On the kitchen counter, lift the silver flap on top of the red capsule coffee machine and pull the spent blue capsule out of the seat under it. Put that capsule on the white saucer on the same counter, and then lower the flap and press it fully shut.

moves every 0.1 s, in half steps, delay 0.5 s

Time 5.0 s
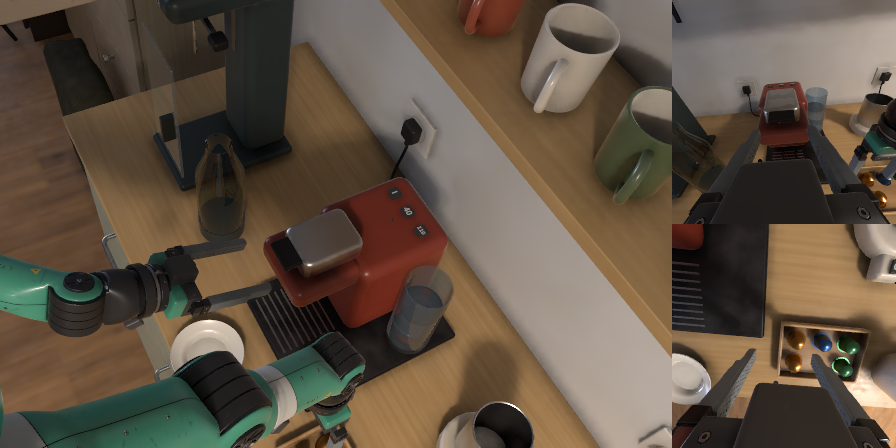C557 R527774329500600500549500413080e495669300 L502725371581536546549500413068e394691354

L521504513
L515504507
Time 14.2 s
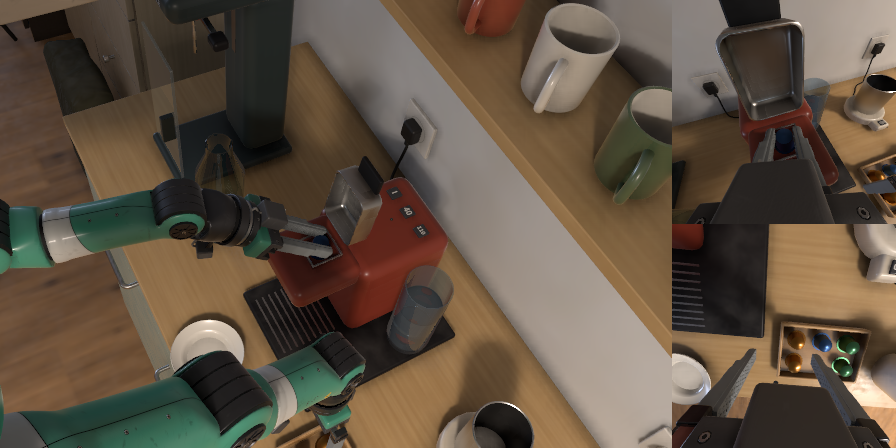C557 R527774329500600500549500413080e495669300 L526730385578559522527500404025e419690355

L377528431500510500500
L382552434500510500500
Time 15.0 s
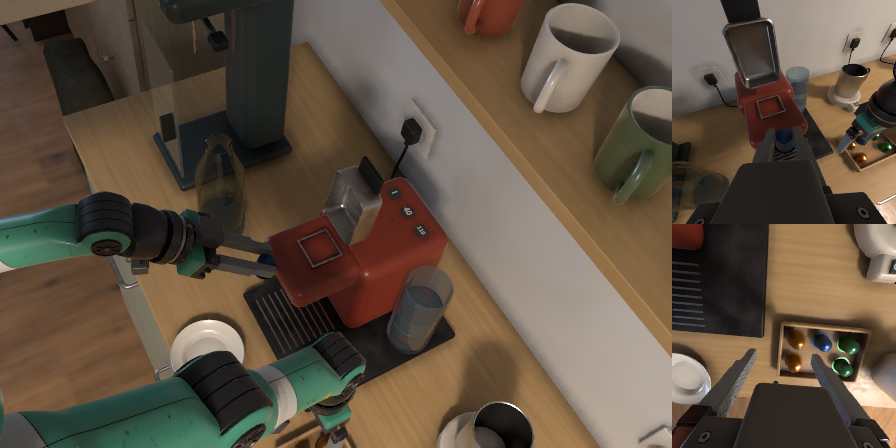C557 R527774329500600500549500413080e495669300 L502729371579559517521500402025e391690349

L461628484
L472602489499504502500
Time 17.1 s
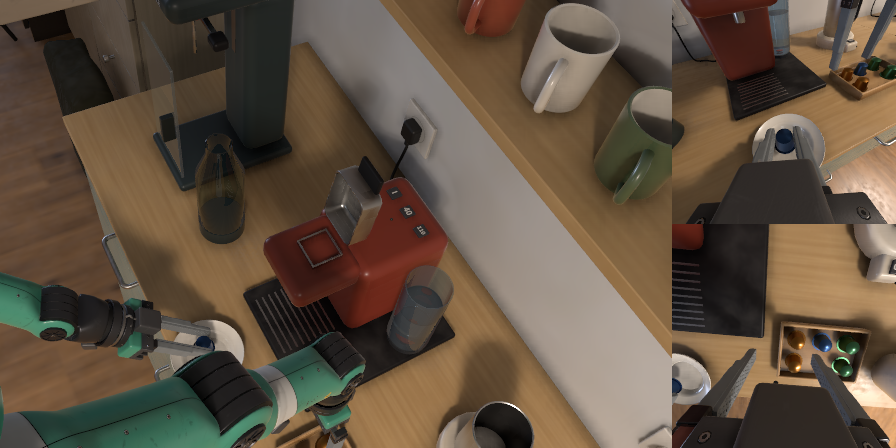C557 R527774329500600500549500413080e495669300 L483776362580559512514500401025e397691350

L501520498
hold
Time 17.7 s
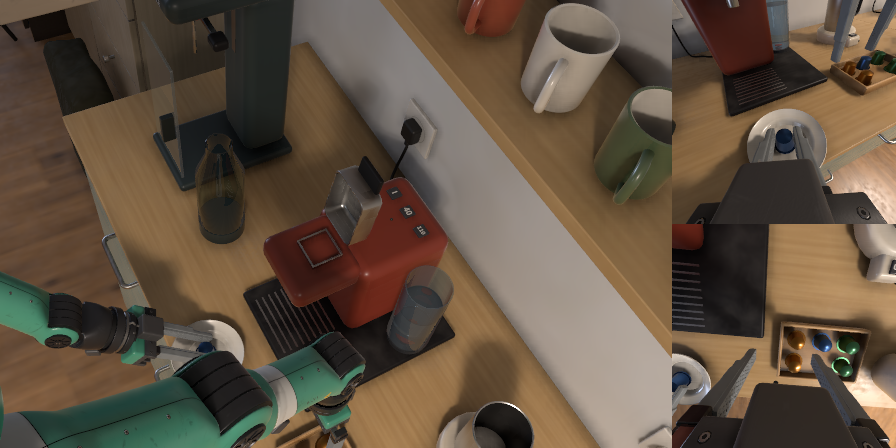C557 R527774329500600500549500413080e495669300 L484782362580559512514500401025e406692351

L500502500499500502519
hold
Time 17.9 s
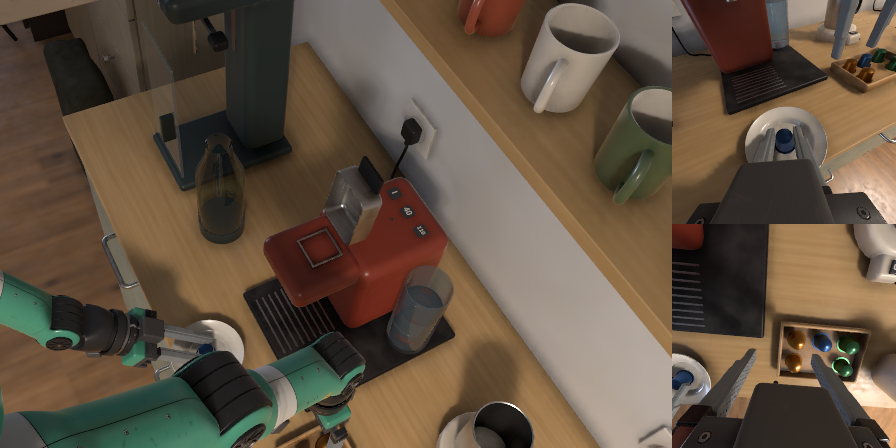C557 R527774329500600500549500413080e495669300 L484783362580558512514500401025e407692351

hold
hold
L500490500
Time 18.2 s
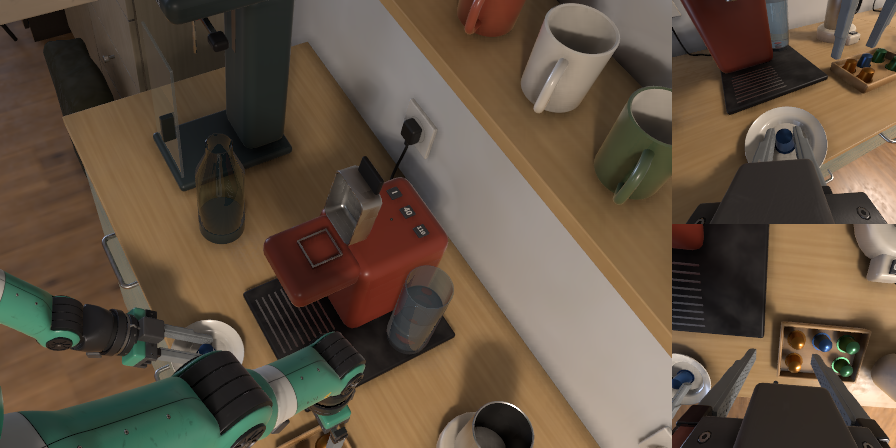C557 R527774329500600500549500413080e495669300 L484783362580558512514500401025e408692351

L501474498500502500500
L500448500
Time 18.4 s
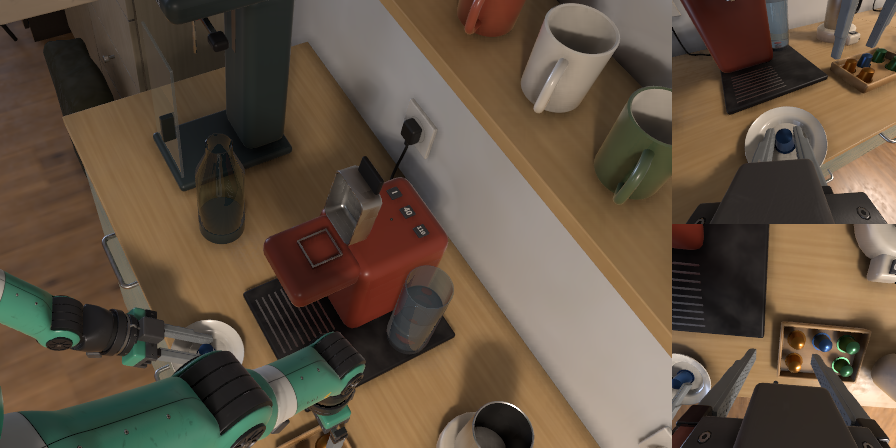C557 R527774329500600500549500413080e495669300 L484783361580559512514500401044e407692351

L500416500
L502386501501502498500
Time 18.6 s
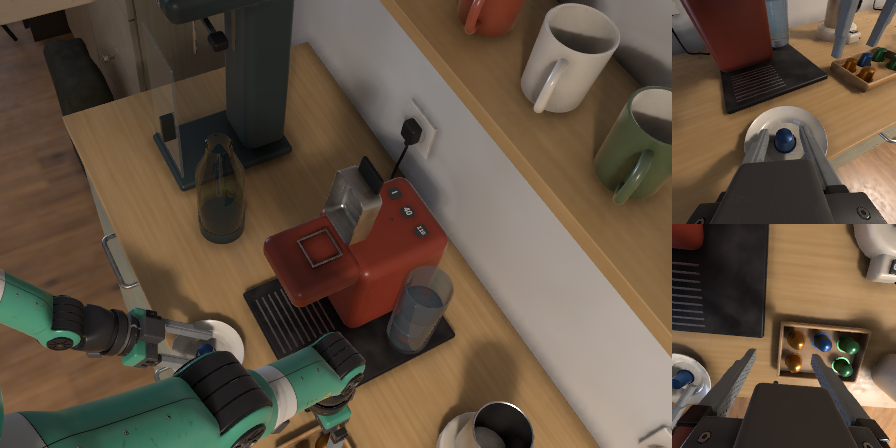C557 R527774329500600500549500413080e495669300 L484783362580559512514500401044e407692351

L504362501501502496500
L511348504503500490524
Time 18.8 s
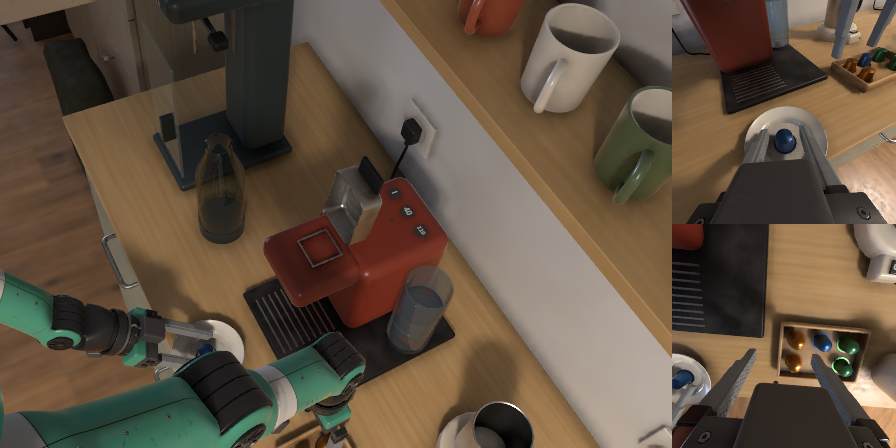C557 R527774329500600500549500413080e495669300 L484781361580559511514500401044e405692351

L521342506502496486500
L530342511503492482500
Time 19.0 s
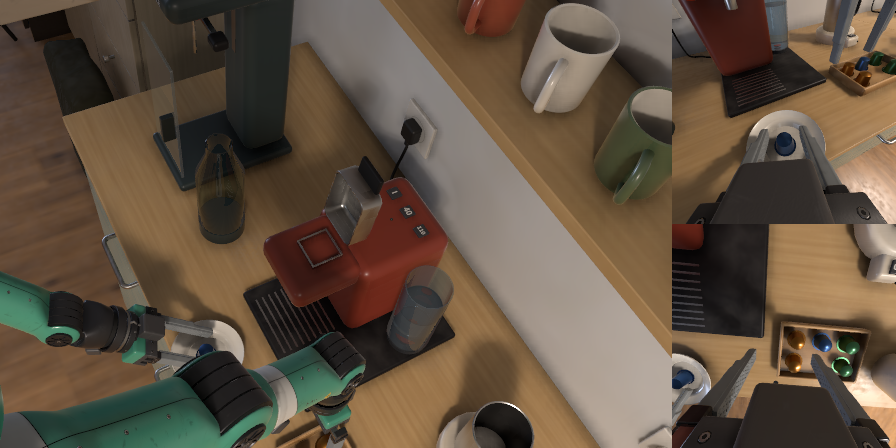C557 R527774329500600500549500413080e495669300 L484777362580559511514500401044e399691350

L540342519504486480500
L552346527505480478500
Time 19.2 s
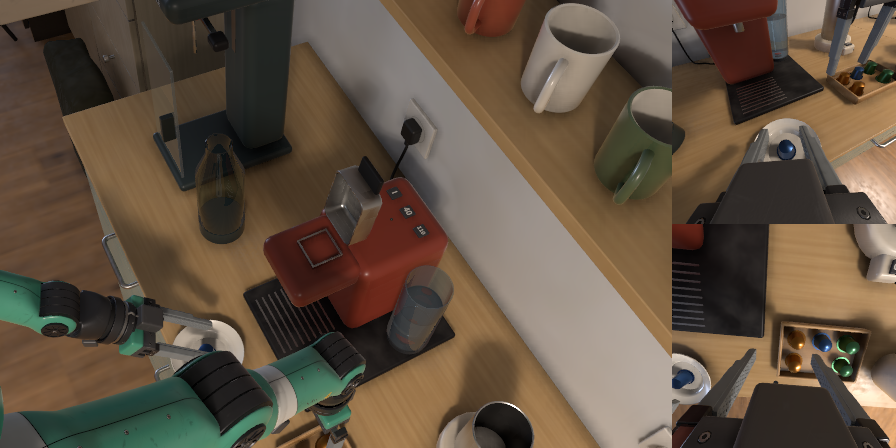C557 R527774329500600500549500413080e495669300 L485765362580559510513500401044e390690349

L563350534505476478500
L572358543505472478500
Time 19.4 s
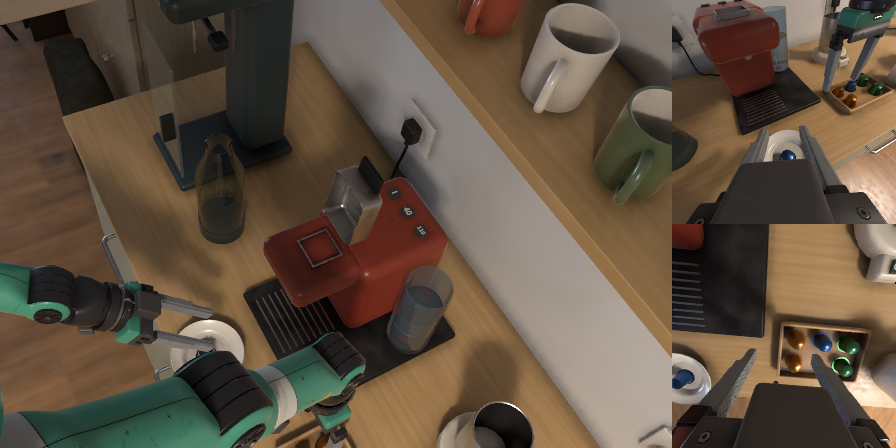C557 R527774329500600500549500413080e495669300 L485757362581557511513500401055e384688348

L583366551504470480500
L590376555505470485500
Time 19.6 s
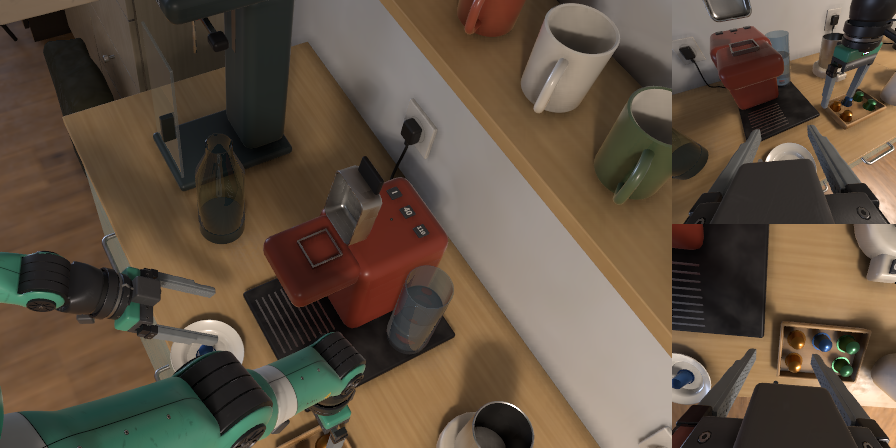C557 R527774329500600500549500413080e495669300 L488745363583554513515500401068e380687349

L599386560504470487500
L604396563505472489500
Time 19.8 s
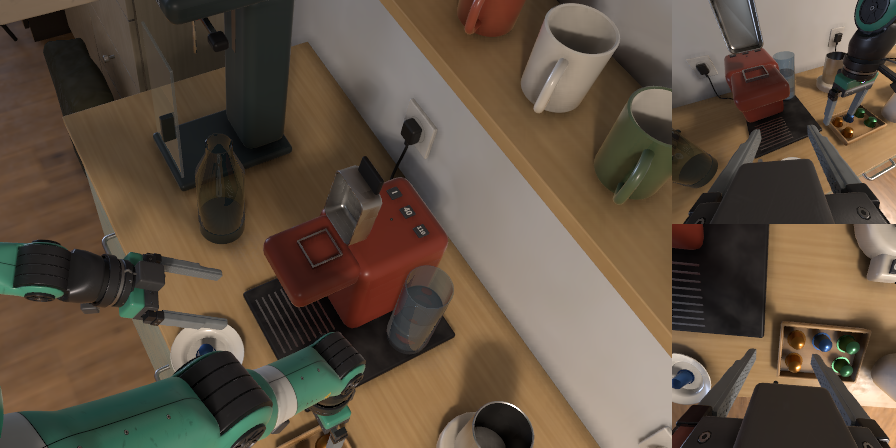C557 R527774329500600500549500413080e495669300 L492734365585549518521500402068e380687350

L610404565505474491500
L610414565505478491500
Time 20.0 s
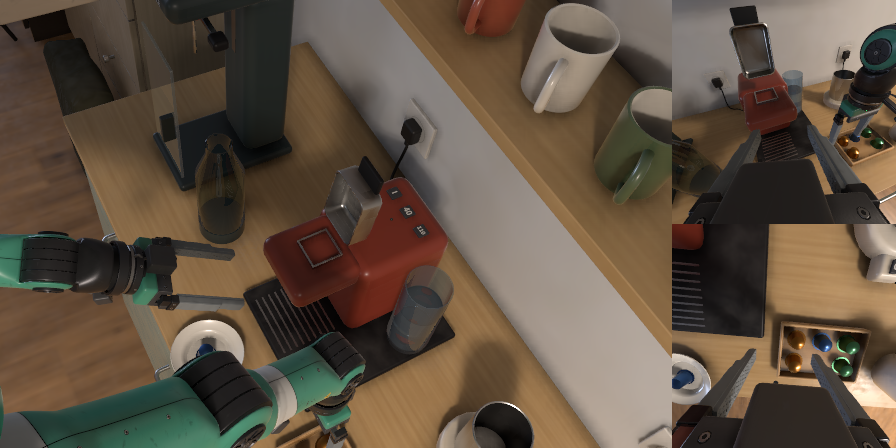C557 R527774329500600500549500413080e495669300 L499721369586544527530500405068e384689351

L606422562502484492500
L590434553502488494500
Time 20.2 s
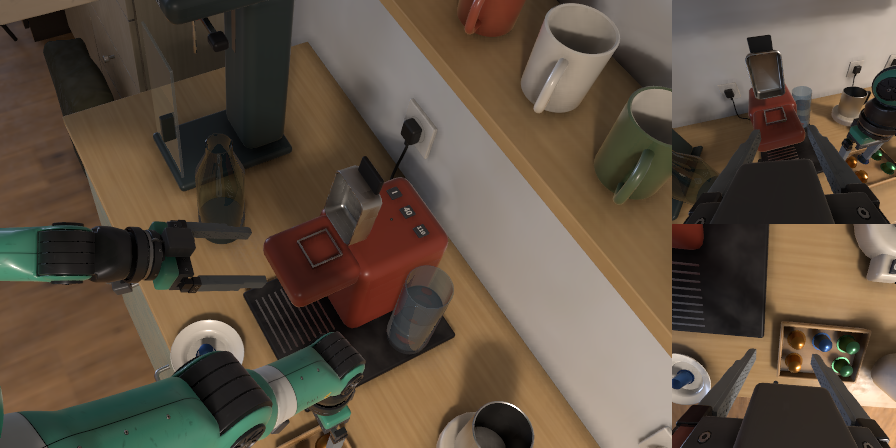C557 R527774329500600500549500413080e495669300 L505715373585541532535500406068e391690351

L571448541502494494500
L548466527
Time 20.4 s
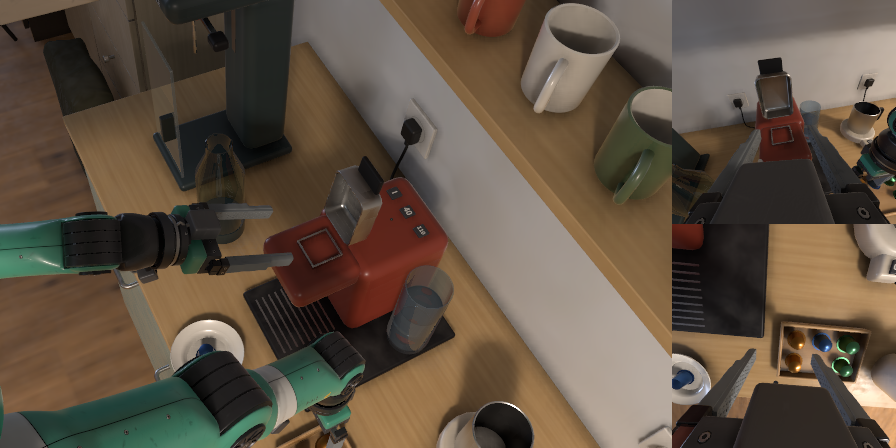C557 R527774329500600500549500413080e495669300 L513707377584539539542500409068e401692351

L527480515
hold
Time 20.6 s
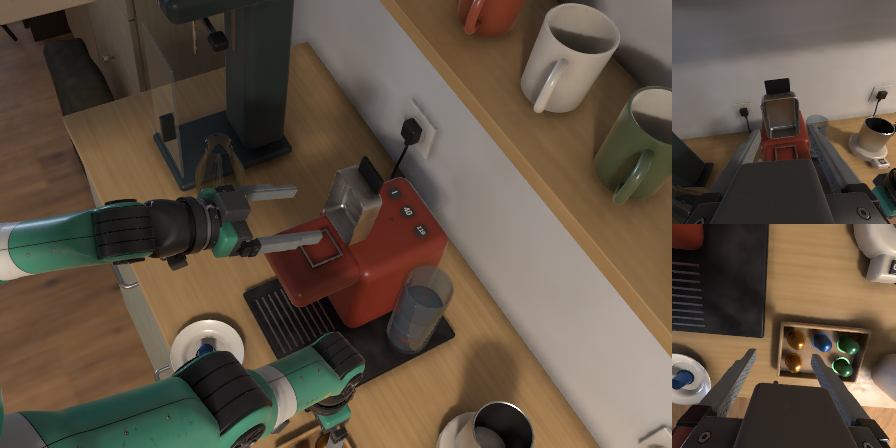C557 R527774329500600500549500413080e495669300 L523700383582536544547500412068e411692352

L505496504
hold
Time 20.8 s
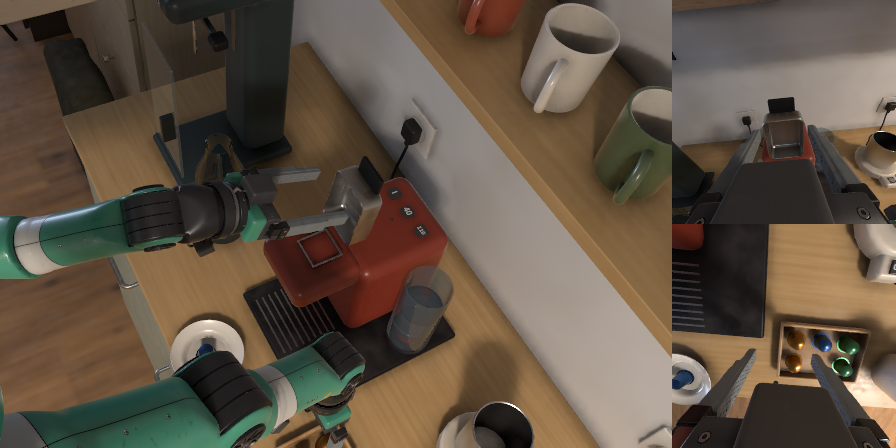C557 R527774329500600500549500413080e495669300 L527696386582535545549500413068e418691352

hold
hold
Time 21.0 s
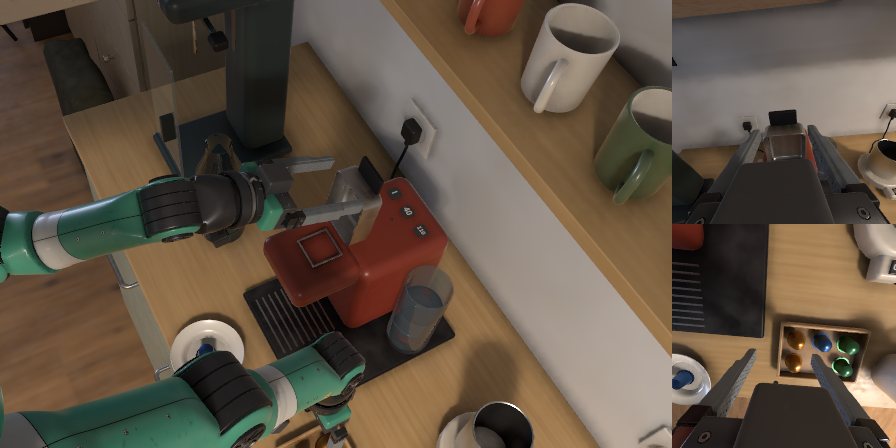C557 R527774329500600500549500413080e495669300 L530694388582534546549500413068e421690353

hold
L511502505
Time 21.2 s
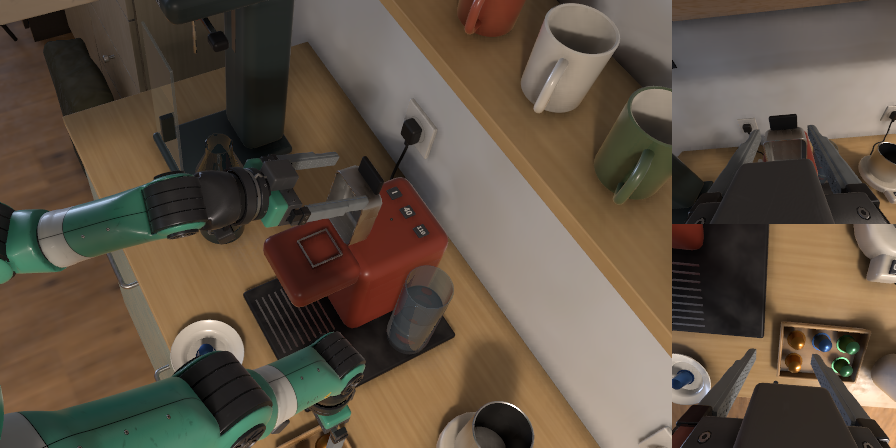C557 R527774329500600500549500413080e495669300 L531694388582534546549500413068e422690353

L524506511
L538510520
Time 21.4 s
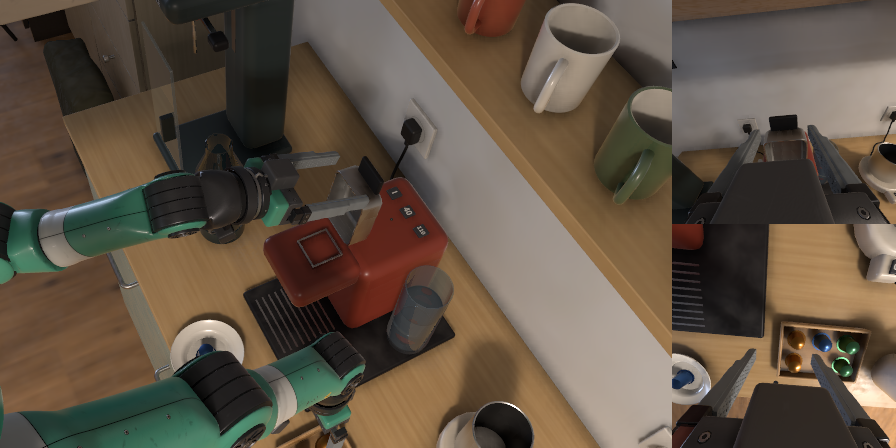C557 R527774329500600500549500413080e495669300 L531694388582534546549500413068e422690353

L545512524
L543512524
L535510521
L525506514
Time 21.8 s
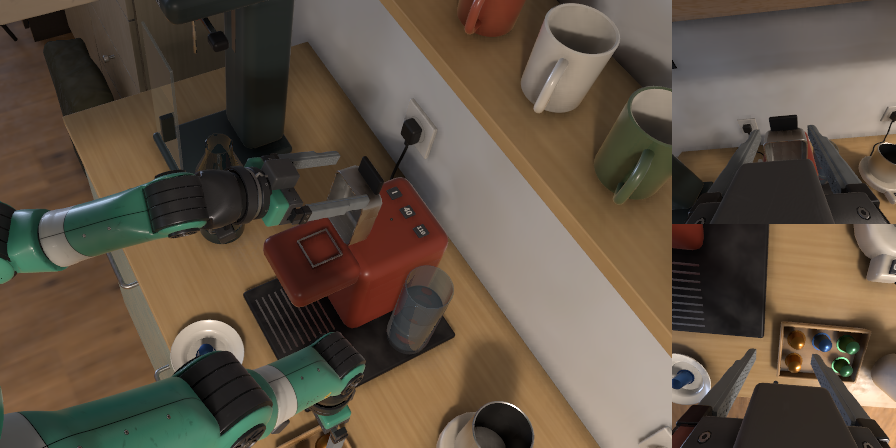C557 R527774329500600500549500413080e495669300 L531694388582534546549500413068e423690353

L516504509
hold
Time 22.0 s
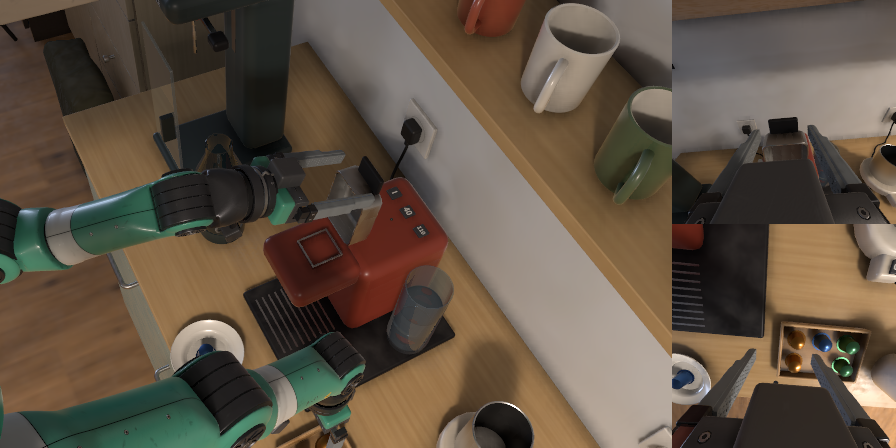C557 R527774329500600500549500413080e495669300 L535695390582534546549500413068e426689354

hold
hold
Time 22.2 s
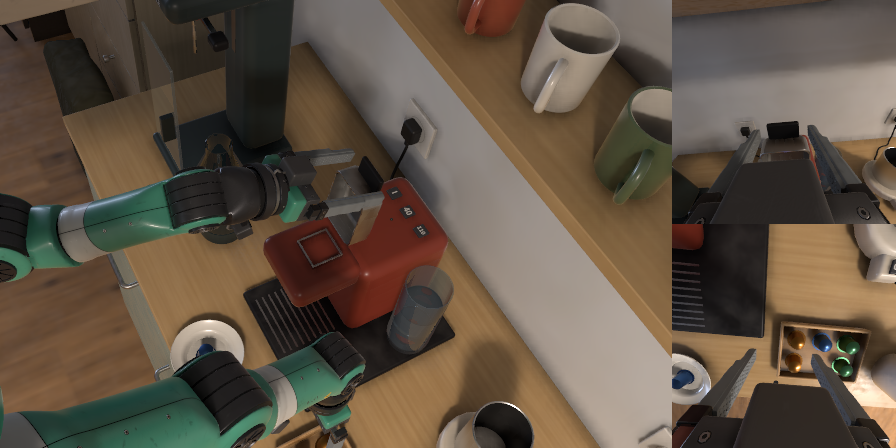C557 R527774329500600500549500413080e495669300 L538696392582534546549500413068e429688355

L500500500500500500460
L500500500500500500460
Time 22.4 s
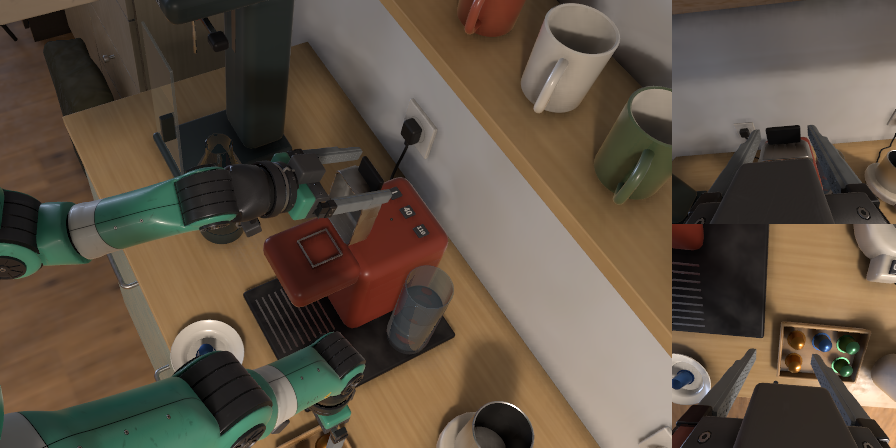C557 R527774329500600500549500413080e495669300 L540696393582534546549500413068e430688355

L502500501500500500460
L502500501500500500460
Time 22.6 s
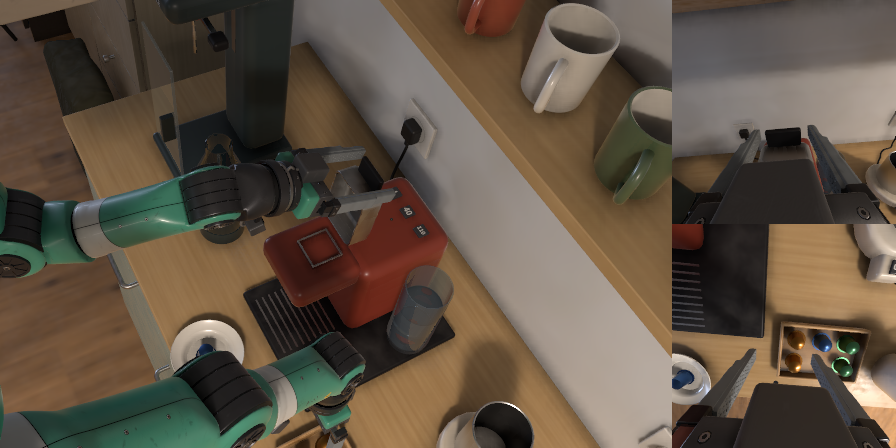C557 R527774329500600500549500413080e495669300 L540696393582534546549500413068e431687355

L503500499500500500490
L503500499500500500490
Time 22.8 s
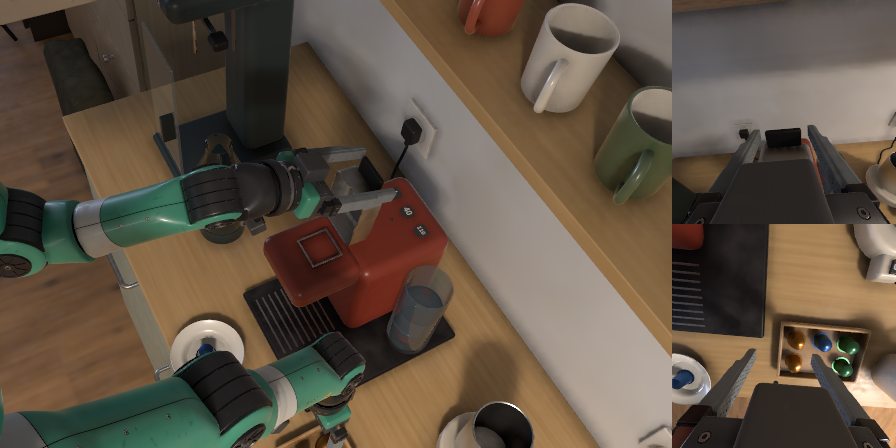C557 R527774329500600500549500413080e495669300 L540696393582534546549500413068e431687355

L501500498500500500490
hold
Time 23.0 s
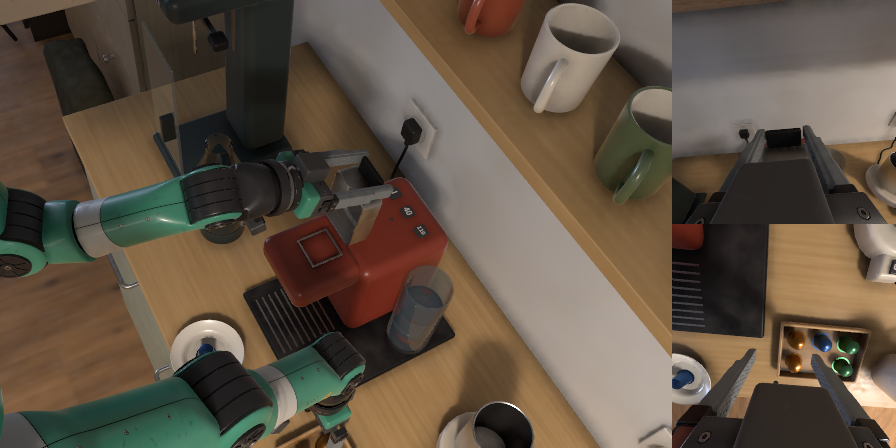C557 R527774329500600500549500413080e495669300 L540696394582534546549500413049e431687355

hold
hold
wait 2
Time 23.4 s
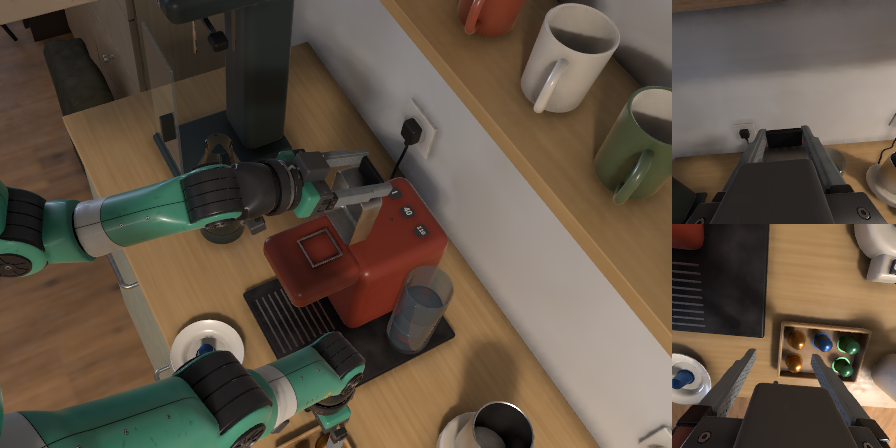C557 R527774329500600500549500413080e495669300 L540696394582534546549500413050e431687355

L495500496
L486500491
L472500483
L458500474
L442506465
L429516459
L422528455
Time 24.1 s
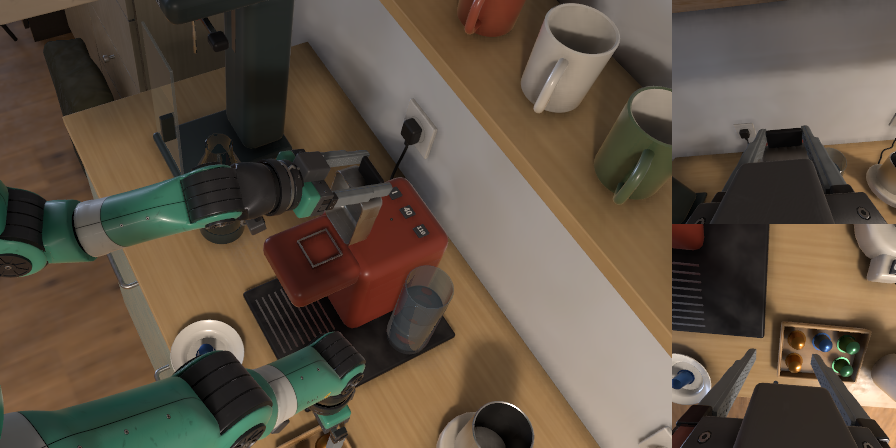C557 R527774329500600500549500413080e495669300 L540696393582534546549500413050e430688355

L420540454499500504500
L424554456
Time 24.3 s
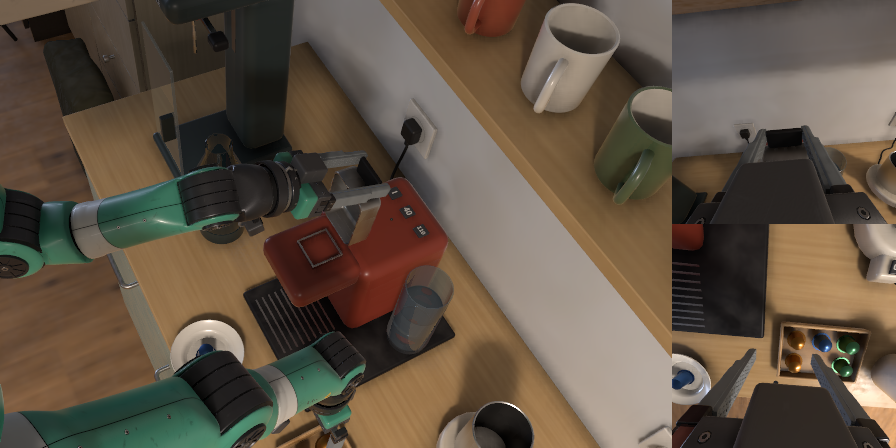C557 R527774329500600500549500413080e495669300 L538696392582534546549500413050e428688354

L429566459
L438576464
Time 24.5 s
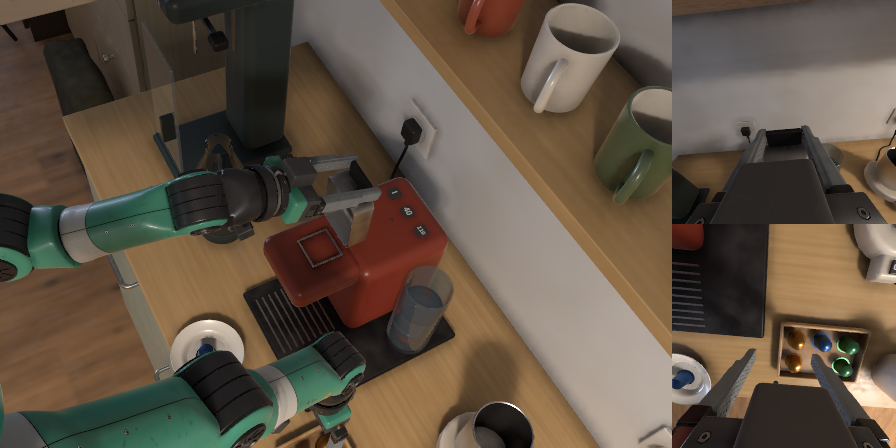C557 R527774329500600500549500413080e495669300 L534697390582534546549500413050e423690353

L447584469
L460586475
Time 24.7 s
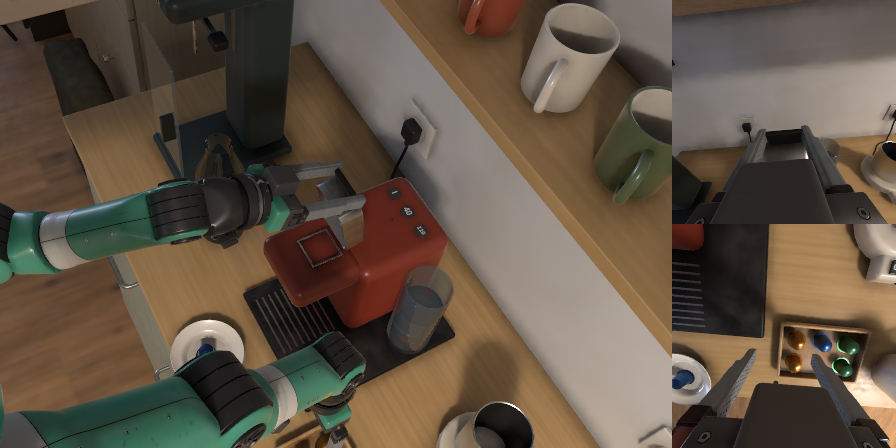C557 R527774329500600500549500413080e495669300 L528698387582533546549500413050e417691352

L470584482
L481576488
